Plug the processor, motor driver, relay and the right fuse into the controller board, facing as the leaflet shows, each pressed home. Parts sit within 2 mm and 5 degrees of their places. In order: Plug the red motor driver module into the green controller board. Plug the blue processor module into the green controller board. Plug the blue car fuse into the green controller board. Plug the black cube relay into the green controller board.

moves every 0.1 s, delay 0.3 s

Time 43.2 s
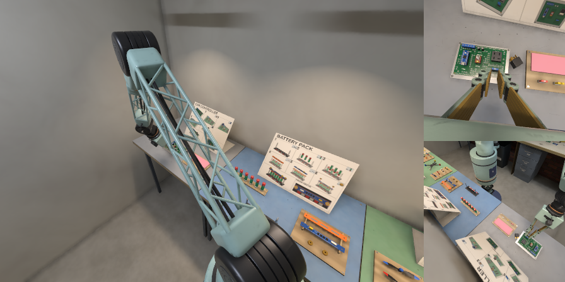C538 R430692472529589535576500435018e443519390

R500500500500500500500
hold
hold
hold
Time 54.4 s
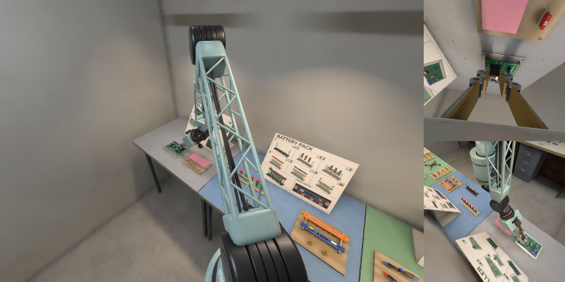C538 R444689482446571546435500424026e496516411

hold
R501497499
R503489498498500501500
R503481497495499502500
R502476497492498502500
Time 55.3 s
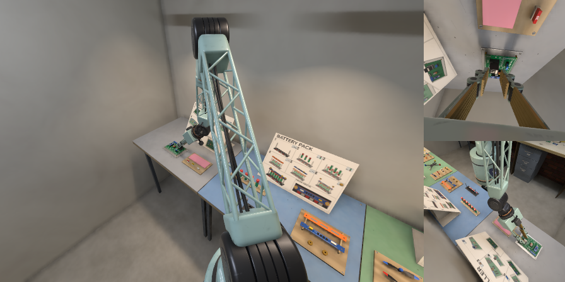C538 R445681480444573539436492424034e500507406

R498474495494498493540
R496475492495499492540
R494477489496500490540
R492479485498500489540
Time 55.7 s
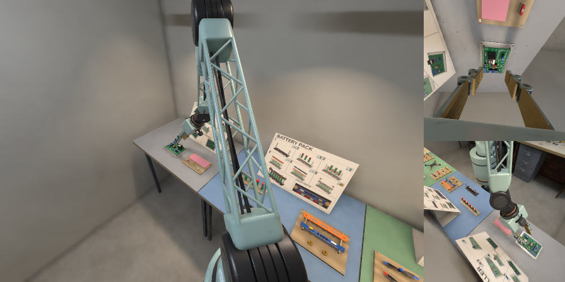C538 R445668479448581529437487423077e499496398

R491483483499500490540
R491491482499500490540
R493497485499500491537
R495499492499500494500
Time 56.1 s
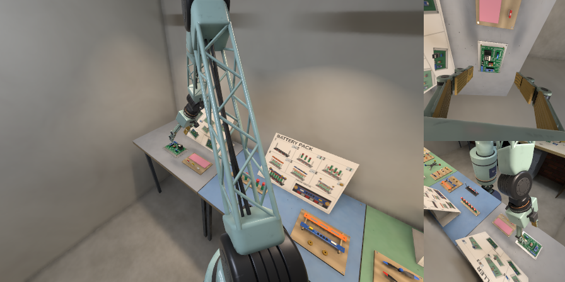C538 R442658474460588525436493424133e493486387

R499500497500501496500
hold
hold
hold
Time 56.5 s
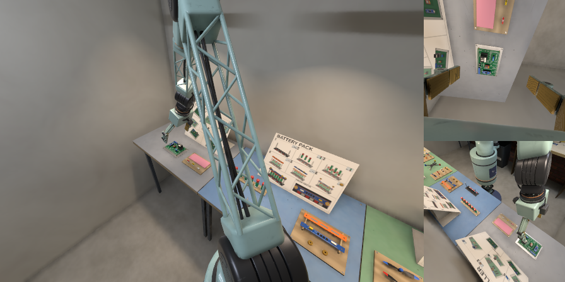C538 R440656470470592525435499424176e488483382

R500500500
hold
hold
hold
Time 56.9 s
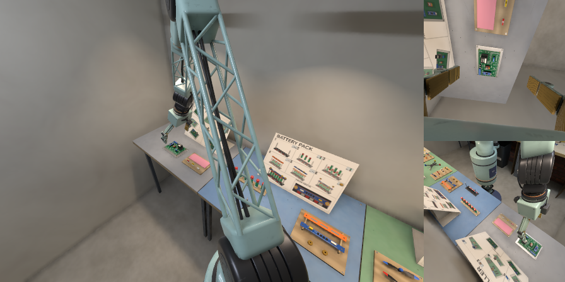C538 R440657469471592525435500424176e487483382

hold
hold
hold
hold
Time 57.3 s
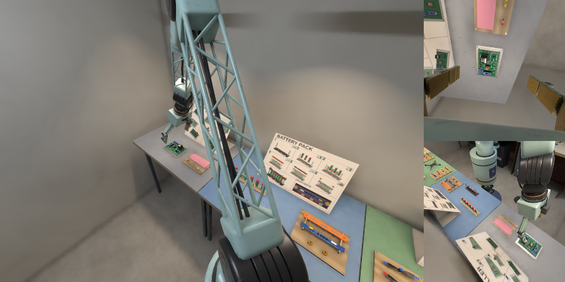C538 R440657469471592525435500424176e487483382

hold
hold
hold
hold
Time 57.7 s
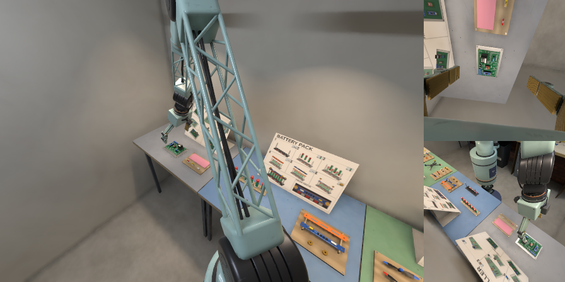C538 R440657469471592525435500424176e487483382

done
